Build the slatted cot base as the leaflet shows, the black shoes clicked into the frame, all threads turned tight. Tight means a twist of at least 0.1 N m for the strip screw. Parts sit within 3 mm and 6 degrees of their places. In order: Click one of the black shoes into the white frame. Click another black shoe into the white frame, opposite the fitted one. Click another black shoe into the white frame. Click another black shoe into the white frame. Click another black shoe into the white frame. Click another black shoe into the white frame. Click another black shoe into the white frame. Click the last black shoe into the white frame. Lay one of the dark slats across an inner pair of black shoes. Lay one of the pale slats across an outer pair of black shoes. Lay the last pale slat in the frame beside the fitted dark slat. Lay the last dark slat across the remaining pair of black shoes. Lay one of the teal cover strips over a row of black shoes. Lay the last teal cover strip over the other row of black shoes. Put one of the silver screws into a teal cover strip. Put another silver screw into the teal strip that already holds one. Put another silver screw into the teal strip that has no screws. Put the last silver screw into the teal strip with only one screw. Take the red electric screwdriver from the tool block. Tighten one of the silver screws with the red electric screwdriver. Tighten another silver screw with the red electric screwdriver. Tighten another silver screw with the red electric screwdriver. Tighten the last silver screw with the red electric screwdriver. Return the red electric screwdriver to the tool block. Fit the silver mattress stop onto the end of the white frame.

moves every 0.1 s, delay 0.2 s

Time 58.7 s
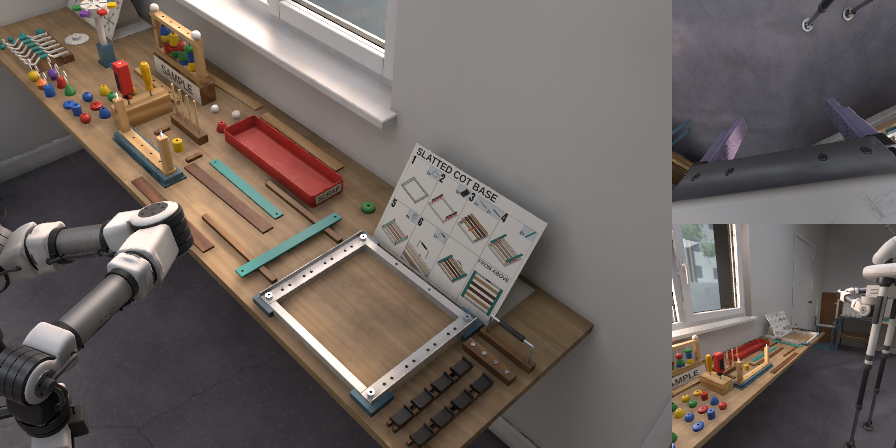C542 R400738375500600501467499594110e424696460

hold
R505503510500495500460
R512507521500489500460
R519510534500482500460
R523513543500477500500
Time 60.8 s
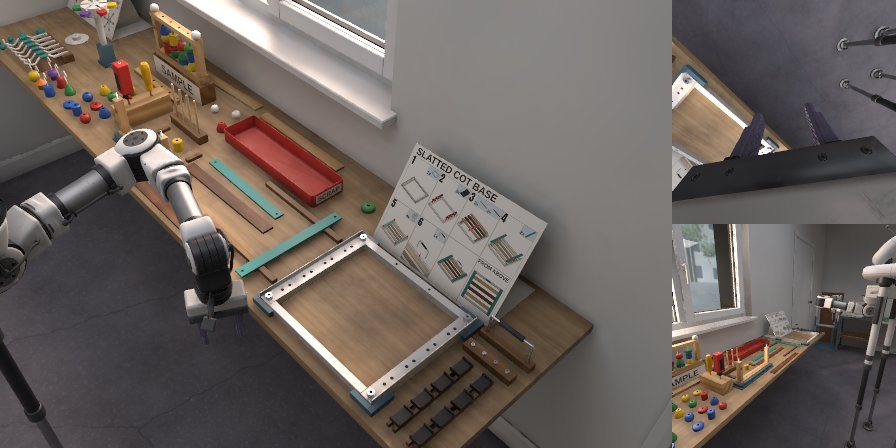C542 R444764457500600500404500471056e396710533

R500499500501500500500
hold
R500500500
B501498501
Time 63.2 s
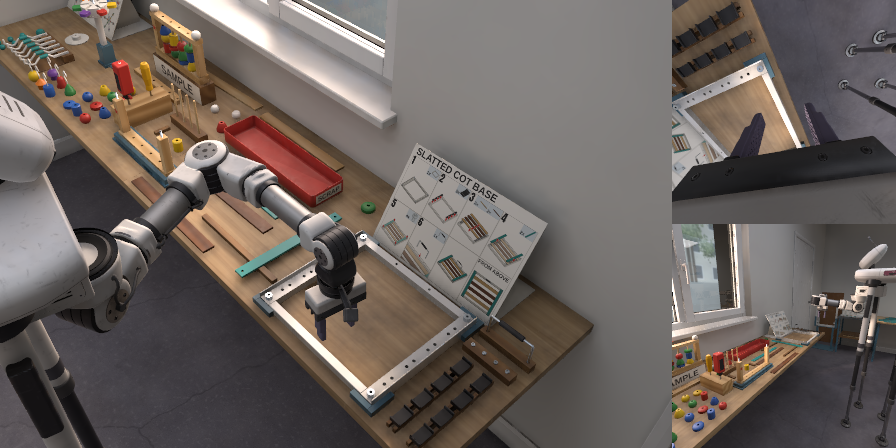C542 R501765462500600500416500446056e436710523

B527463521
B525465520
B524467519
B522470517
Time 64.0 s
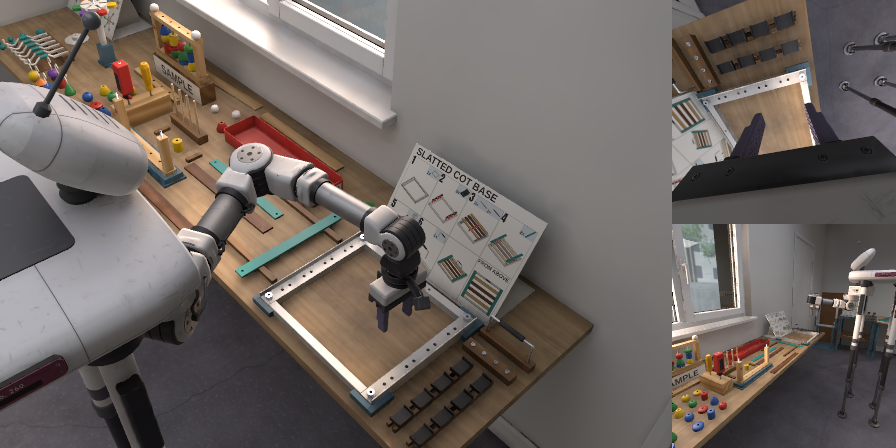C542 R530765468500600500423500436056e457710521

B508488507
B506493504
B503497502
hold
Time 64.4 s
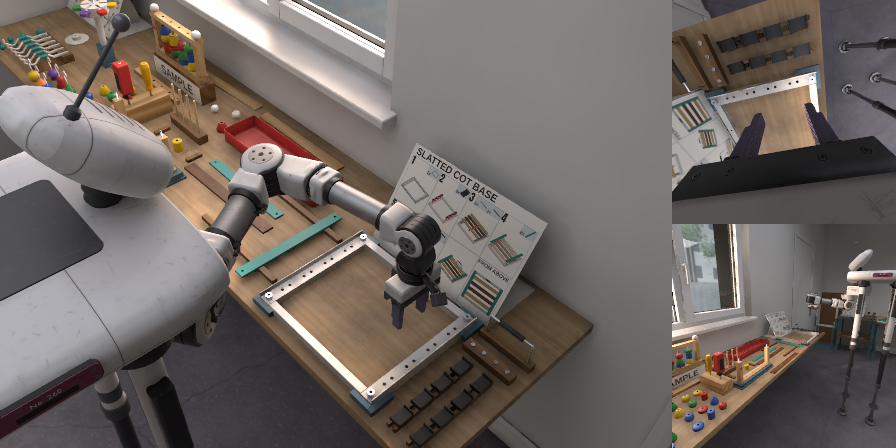C542 R537765470500600500425500434056e462710521

hold
hold
hold
R498510497
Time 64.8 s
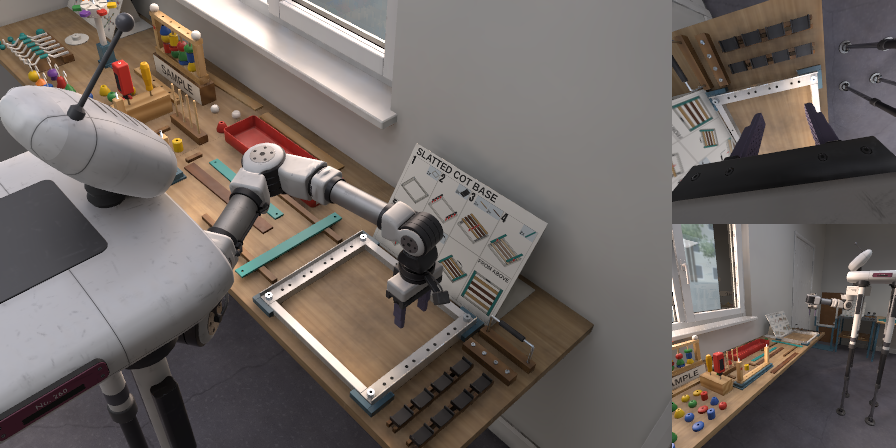C542 R537765471500600500425500434056e463710521

R495522494
R492534490
R491541488
R490545486
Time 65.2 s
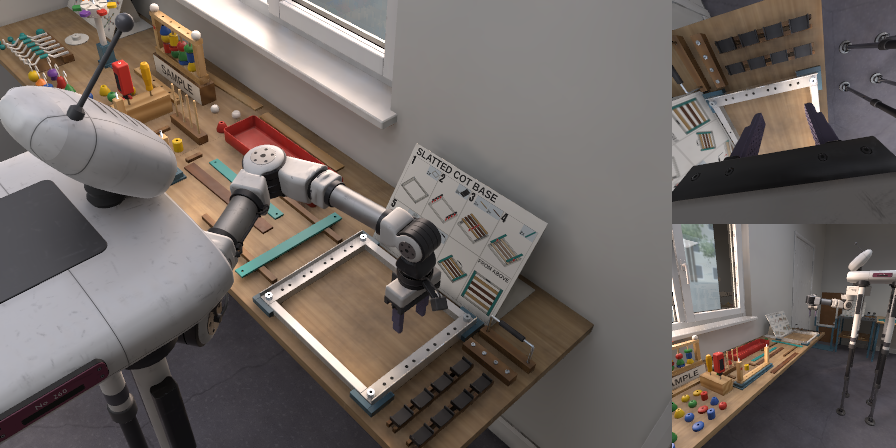C542 R536769469500600501425500434056e463712521

R490546486
R490546486
R490545486
R490544487499500500500e502528497
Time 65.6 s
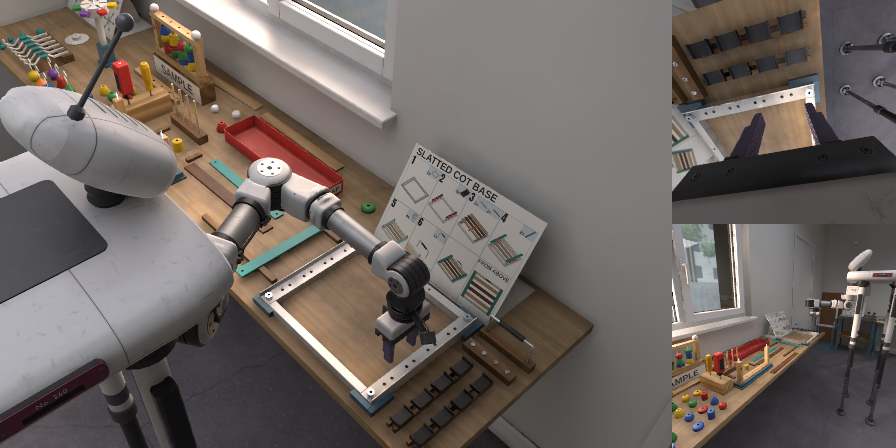C542 R532789463500600501425500434056e464721521

R491540488
R493530491
R495519494
R498509497
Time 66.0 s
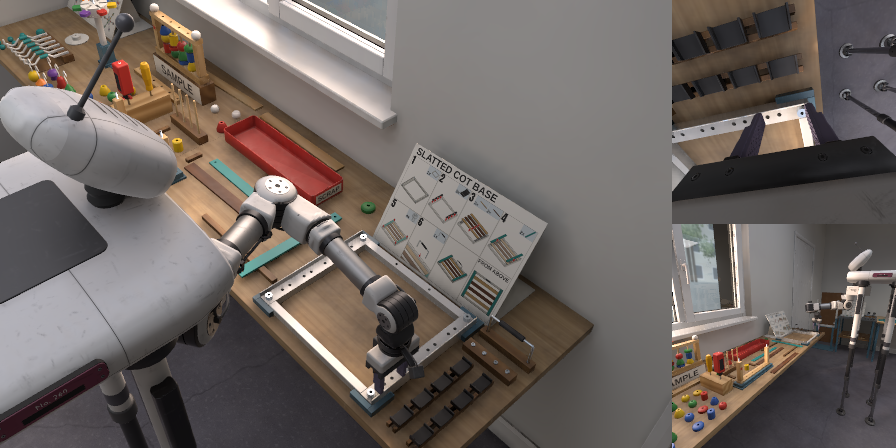C542 R528808458500600500425500434056e465732520

hold
hold
hold
R507502491
R515506482
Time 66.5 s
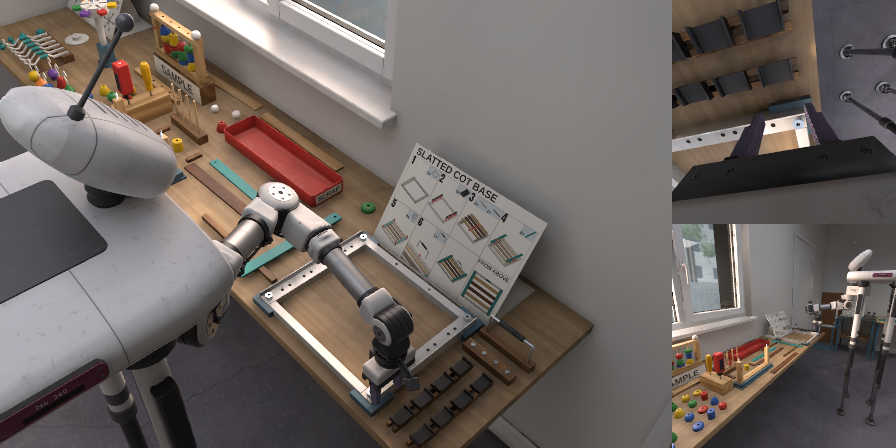C542 R527813456500600500425500434056e466734520

R519511478
R518514480
R510516488
R503516496
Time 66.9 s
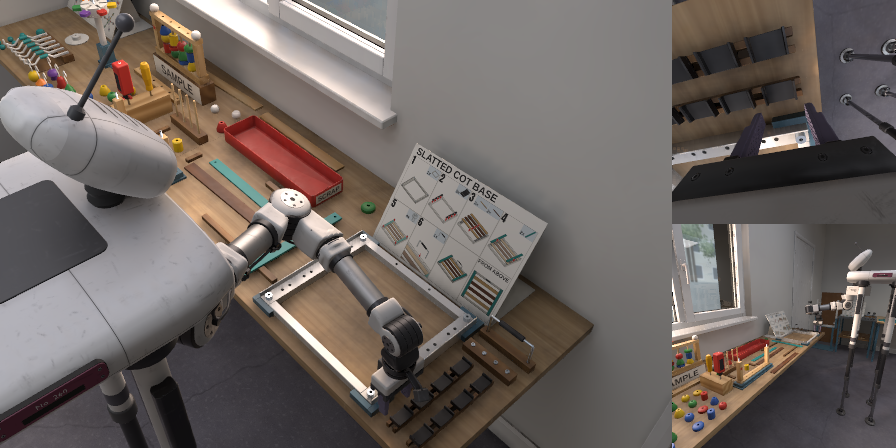C542 R533816449500600500425500434056e476738514

R501510500
hold
hold
R500500500500500500460
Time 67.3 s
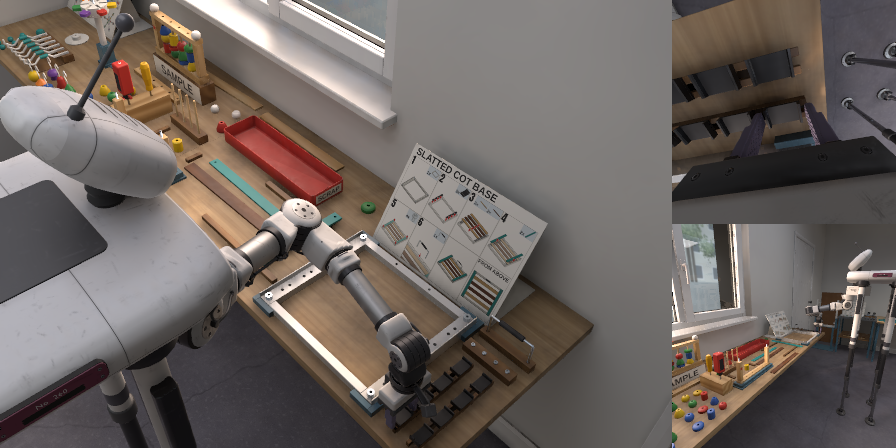C542 R535822447500600500425500434056e478740513

R500500500500500500460
R500500500500500500460
hold
R500500500500500500490
R500500500500500500490
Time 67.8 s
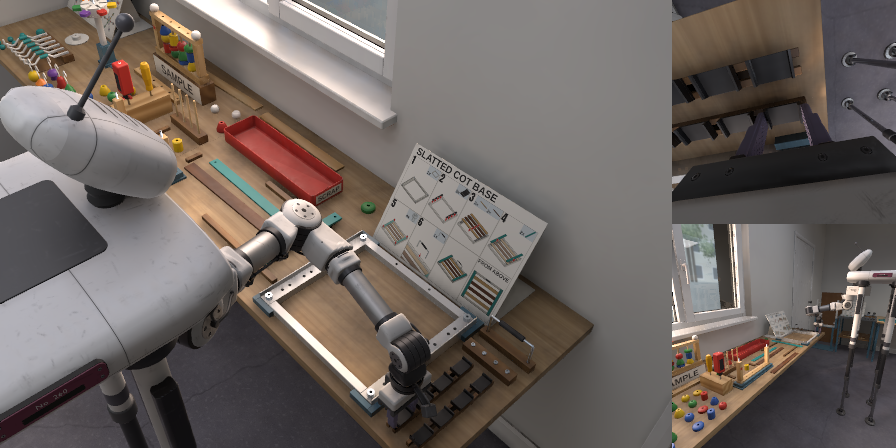C542 R535822447500600500425500434047e478740513

R500500500500500500490
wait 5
R500488500
R499476502
R495472515
R491476529e474486516
R489487539
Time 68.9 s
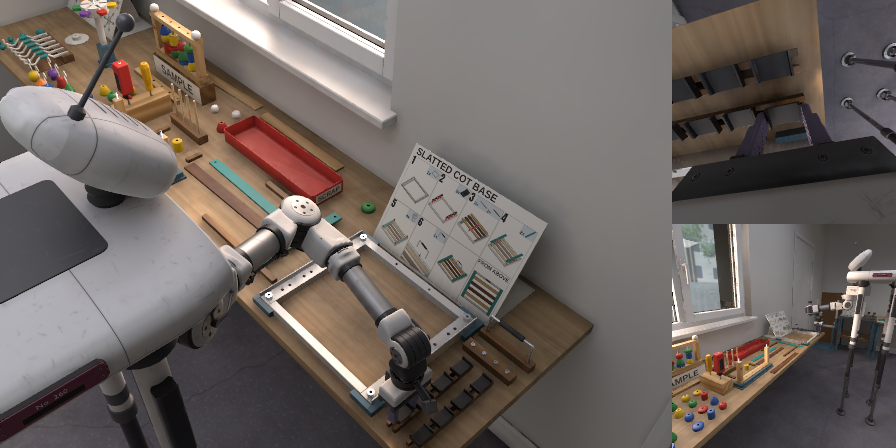C542 R535817447500600500425500434046e477738514

R489497543
R491501535
R493501524
R496501512
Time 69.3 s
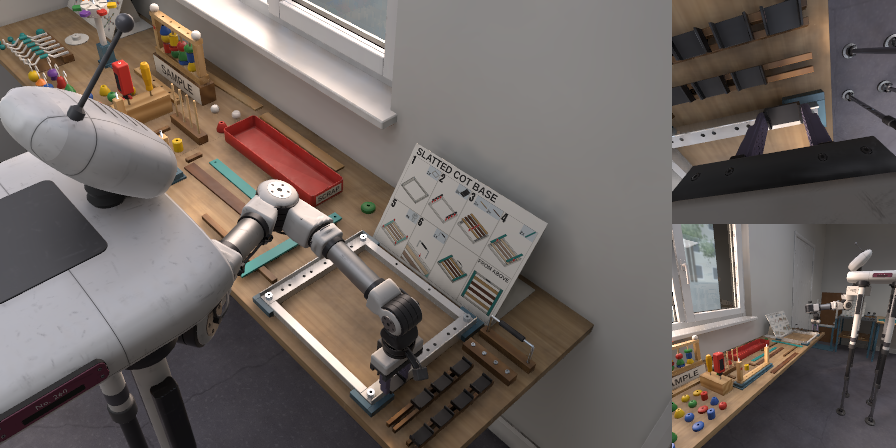C542 R530810462500600500425500434046e464732521

hold
hold
hold
R500509500
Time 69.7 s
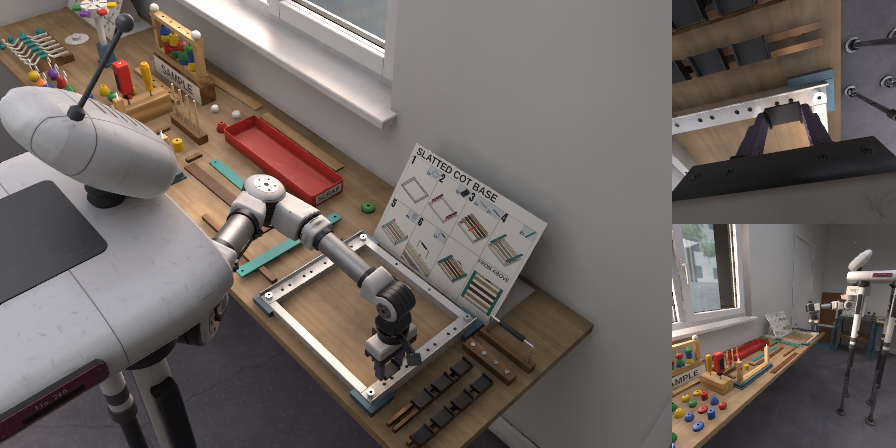C542 R528811469500600500425500434046e459731523

R501518499
R501517499
R500511500
R500507500
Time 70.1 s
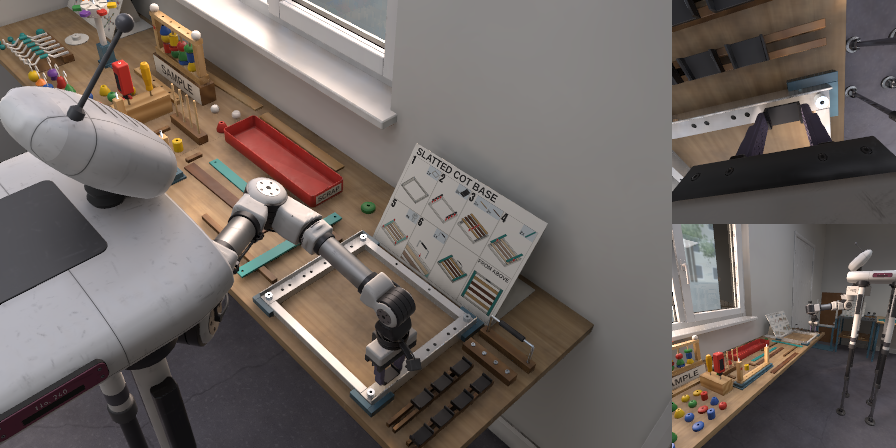C542 R529815468500600500425499434046e459733522

R500506500
R500507500
R500507500
R500506500
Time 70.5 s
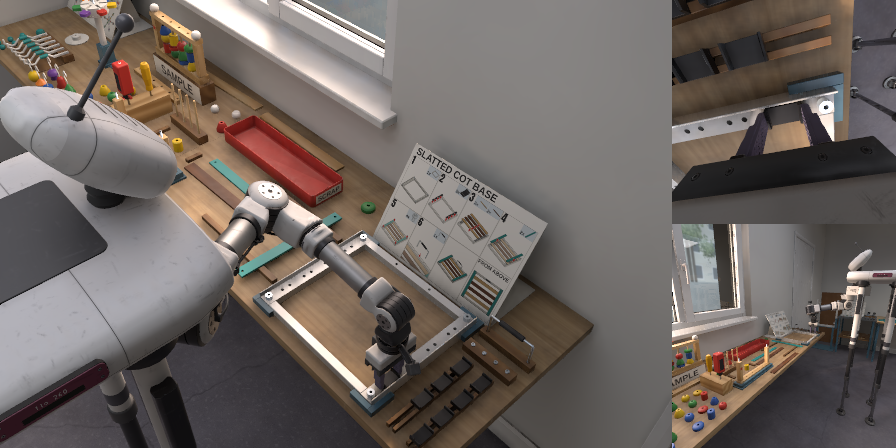C542 R528819468500600500425500434046e460735522

R500508500
R500510500
R500511501
R500511501
